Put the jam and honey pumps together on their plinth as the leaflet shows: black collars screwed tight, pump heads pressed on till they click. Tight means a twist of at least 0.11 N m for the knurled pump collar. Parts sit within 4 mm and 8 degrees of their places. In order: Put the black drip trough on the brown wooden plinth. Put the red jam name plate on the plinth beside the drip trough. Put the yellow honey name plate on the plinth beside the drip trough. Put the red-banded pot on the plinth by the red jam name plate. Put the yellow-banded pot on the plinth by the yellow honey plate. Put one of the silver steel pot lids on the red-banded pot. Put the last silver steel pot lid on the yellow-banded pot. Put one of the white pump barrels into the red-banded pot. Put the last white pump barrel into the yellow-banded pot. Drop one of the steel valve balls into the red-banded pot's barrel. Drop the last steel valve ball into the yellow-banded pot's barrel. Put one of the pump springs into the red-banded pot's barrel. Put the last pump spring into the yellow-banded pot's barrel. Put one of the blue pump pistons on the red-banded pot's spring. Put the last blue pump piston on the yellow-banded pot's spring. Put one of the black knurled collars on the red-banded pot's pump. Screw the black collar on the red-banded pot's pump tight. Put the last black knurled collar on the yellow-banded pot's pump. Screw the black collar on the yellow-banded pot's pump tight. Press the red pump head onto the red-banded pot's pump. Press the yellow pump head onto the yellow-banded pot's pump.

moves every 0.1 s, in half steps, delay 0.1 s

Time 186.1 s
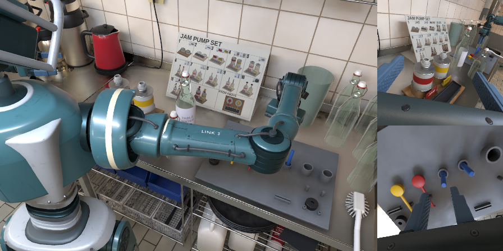C543 R573668425502600501581498442033e539611356 L375635487598511515515500401110e282619415

hold
hold
hold
hold
R500524500e498506500
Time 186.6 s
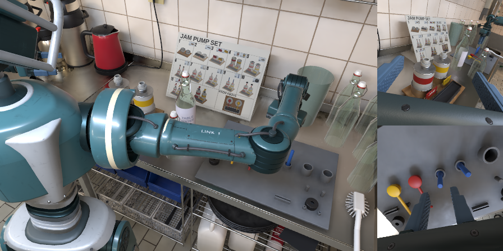C543 R573668425503600500582498442033e539610356 L375635487598511515515500401110e282619415

R500546500502502499500e500508500
R502554499
R500548498
R500542500
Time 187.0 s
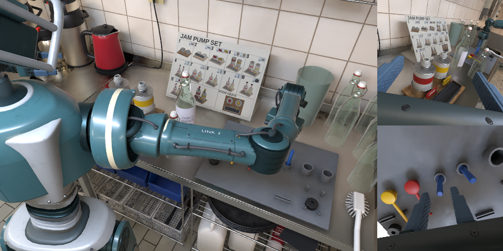C543 R573678425503600501581498442033e539611356 L375635487598511515515500401110e282619415

R502536500
R502522499
hold
hold
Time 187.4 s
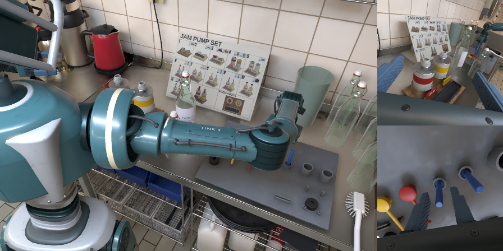C543 R574684425503600501581498442033e539611357 L375635487598511515515500401110e282619415

R500500500500500500467
hold
hold
hold
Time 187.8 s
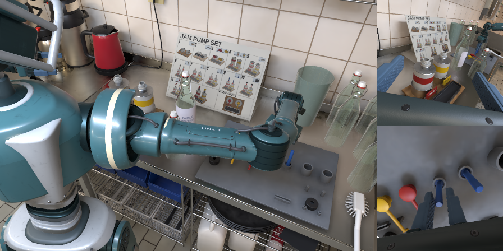C543 R574684425503600501581498442011e539611358 L375635487598511515515500401110e282619415

hold
hold
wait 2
R500470500
R497440503
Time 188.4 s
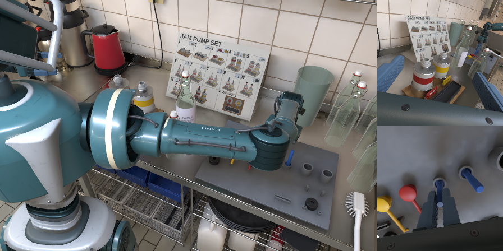C543 R573683425503600501581499442009e539611357 L375635487598511515515500401110e282619415

R486414515500498500500
R471406532501494502500
R450414560501492502500
R430430581501490502500
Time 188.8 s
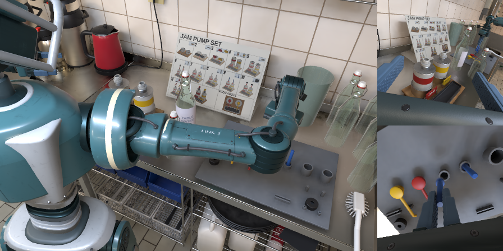C543 R570665429503600503583499444009e539609358 L375635487598511515515500401110e282619415

R417444593502488500500
R412452595502488500500
R410460595501488502500
R407464592499488504500e492462582
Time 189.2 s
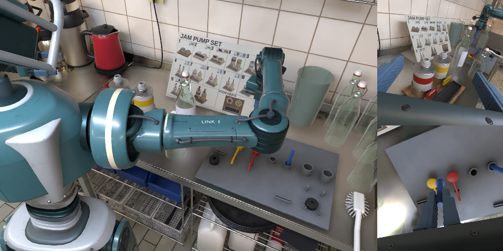C543 R554655445502600504586500449009e540605368 L375635487598511515515500401110e282619415

R408470588500488502500e487460585
R416474582500490502500e481462582
R433484562500492502500
R451490546500494502500
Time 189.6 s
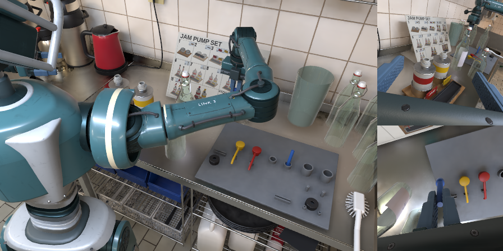C543 R533648465500600503590501457009e536596389 L375635487598511515515500401110e282619415

R447490547500494502500
R430486559500492502500
R406484569500488500500
R393484572500488498500
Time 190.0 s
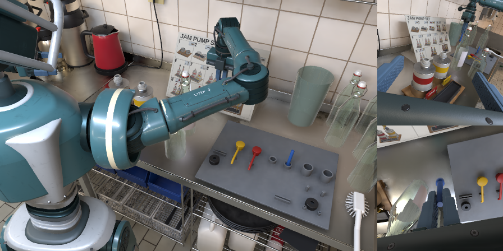C543 R520646476499600502593502462009e531593402 L375635487598511515515500401110e282619415

R384484568500488498500e448476578
R384484558502490499500e445476573
R399488541502492499500e453482554
R418492529502492499500
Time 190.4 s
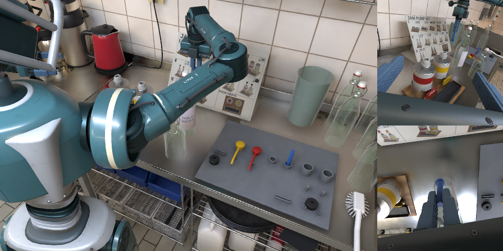C543 R496643489501600502595500470009e520588416 L375635487598511515515500401110e282619415

R433494520502494500500
R434494518502494500500
R412492521502490499500
R386492527502486499500
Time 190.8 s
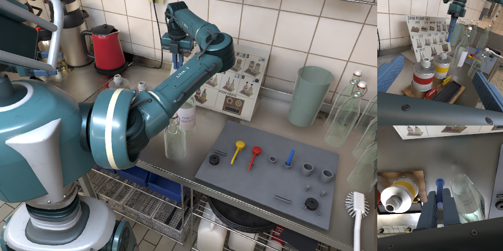C543 R480641493501600504597500475009e512587424 L375635487598511515515500401110e282619415

R371490529502482499500
R373490528500480498500
R391492522500480500500
R413494517500484500500
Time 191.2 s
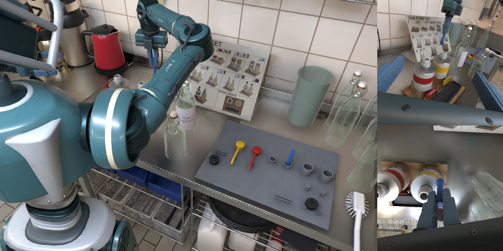C543 R454639498502600504599499488009e496586435 L375635487598511515515500401110e282619415

R428494515500486500500e440492524
R428496515500486500500
R413498519498482500500
R398502520498480500500
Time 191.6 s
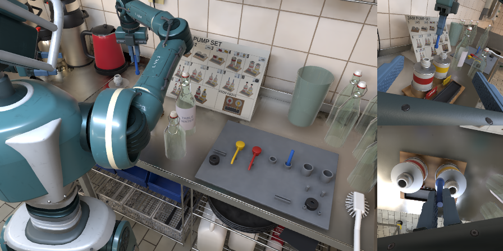C543 R438639501501600504600499499009e481585440 L375635487598511515515500401110e282619415

R407508518498484500500
R429512511500492500500
R461510507
hold
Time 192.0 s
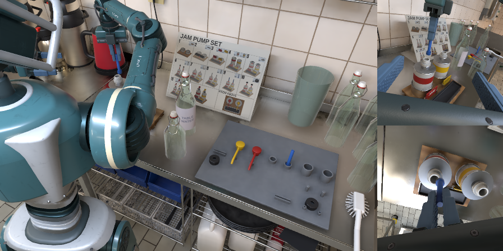C543 R420640504502600502600498509009e466588443 L375635487598511515515500401110e282619415

hold
R502500499500498500500
hold
hold
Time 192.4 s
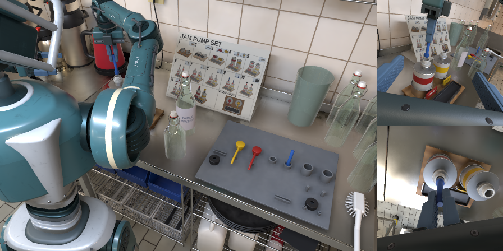C543 R420641504502600503600498509009e466588443 L375635487598511515515500401110e282619415

R500508500
R500518498
R500522498
R500524500
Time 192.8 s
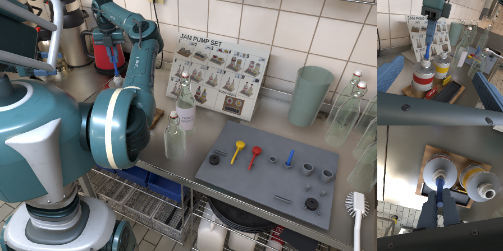C543 R420643504502600503600498509009e467589443 L375635487598511515515500401110e282619415

R500538500500500498500
R500554500
R502554500
R502542500
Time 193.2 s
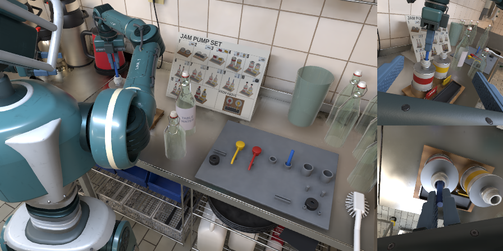C543 R420652504502600503600497509009e467594444 L375635487598511515515500401110e282619415

R500522500
hold
hold
R500502500
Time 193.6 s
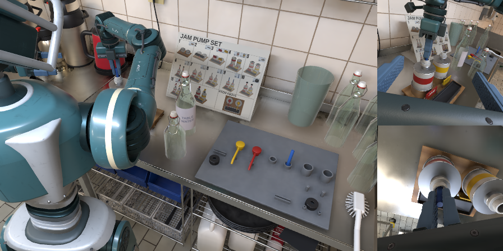C543 R420656504502600503600498509009e467595444 L375635487598511515515500401110e282619415

R500502500500502500516
hold
R500502500500500500500
hold
hold
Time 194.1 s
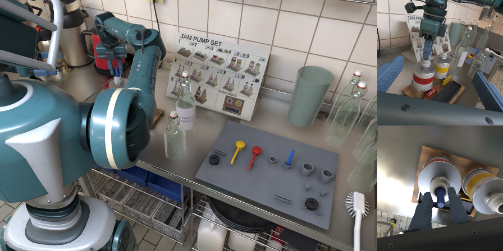C543 R420656504502600503600498509025e468595444 L375635487598511515515500401110e282619415

hold
R500466500
R502432500
R517408496
R542408488
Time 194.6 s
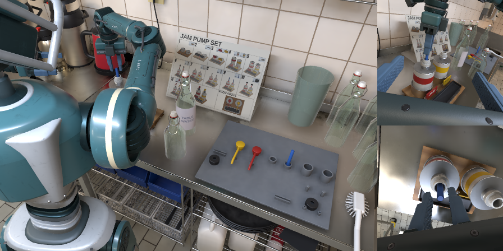C543 R420647504502600503600497509025e468590443 L375635487598511515515500401110e282619415

R585438482502500500500
R622476475
R639502471502502500500
R642508470502506500500e618494449
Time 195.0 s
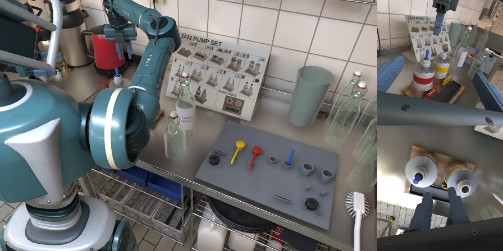C543 R440636500502600504600497509025e490584437 L375635487598510515515500401110e282619415

R640510467500510500500
R639512465500516500503
R639514465498526500500
R634514466498532500500
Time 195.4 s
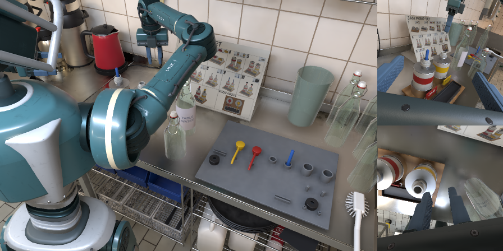C543 R469638494502600506600498499028e511585424 L375635487598511515515500401110e282619415

R611512470498532500500
R586510476498530500500
R573510479498528500500
R574510475500526500503e532504463
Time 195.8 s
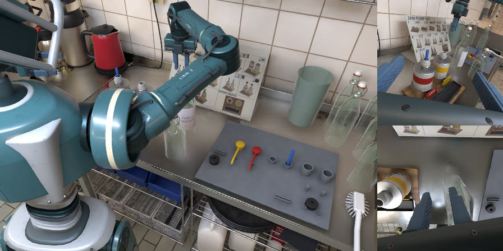C543 R492641488503600504597498477028e521588415 L375635487598511515515500401110e282619415

R592516461500530502500e540506448
R612520448498532501500
R622526434498528501500
R617526428498520501500
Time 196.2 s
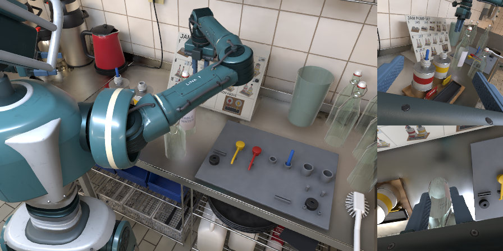C543 R512644480503600503590499456031e530591402 L375635487598511515515500401110e282619415

R600526430498512501500
R580522438498506501500
R561518447
R555516452498500500503
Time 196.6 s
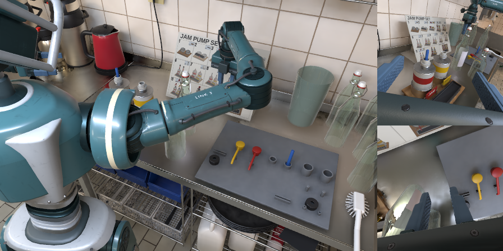C543 R532649466501600501586500449031e537597388 L375635487598511515515500401110e282619415

R568522441498500501500
R588530421
R601534408498504500500
R601534408498506500500
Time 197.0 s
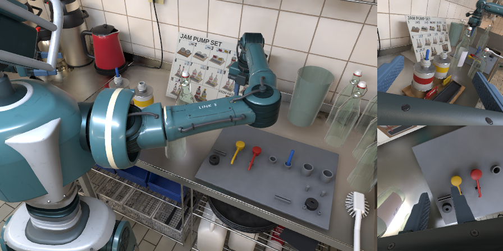C543 R549654452501600500586499449034e539603374 L375635487598511515515500401110e282619415

R588532419500506500500
R575528430500506498500
R560522443500508498500
R551518451500508498500
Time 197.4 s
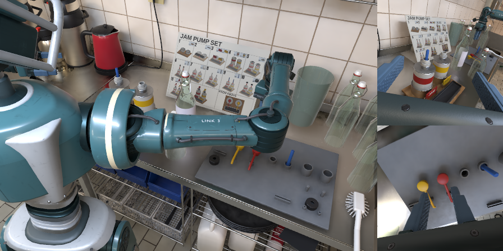C543 R567660436501600500583499445034e540607364 L375635487598511515515500401110e282619415

R559524445500508498500
R573532432501508496500
R570534433500508498500e494518476
R554528448502506499500e496516483
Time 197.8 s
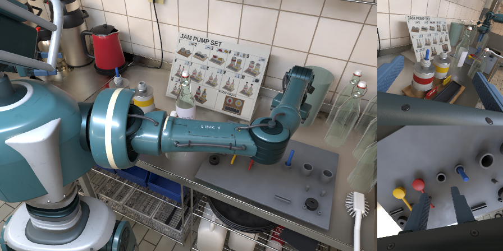C543 R580666424502600500580498440034e539610358 L375635487598511515515500401110e282619415

R530516472
hold
R500500498
hold
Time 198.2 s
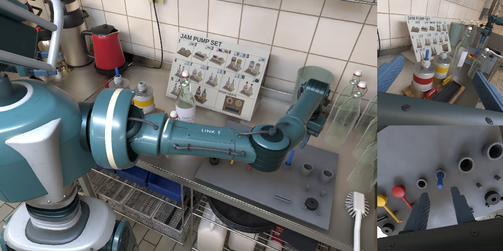C543 R586668419503600501579498438034e539611357 L375635487598511515515500401110e282619415

R500504500
R500524500
R500544500
R500550500
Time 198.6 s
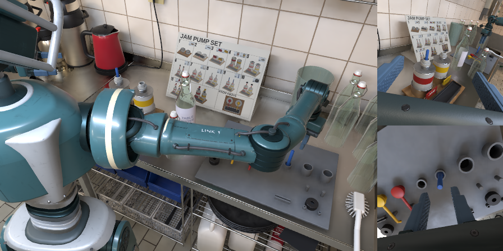C543 R586672418503600501579498438034e539610358 L375635487598511515515500401110e282619415

R500546500500500498500
R500542500
R500536500
R500520500
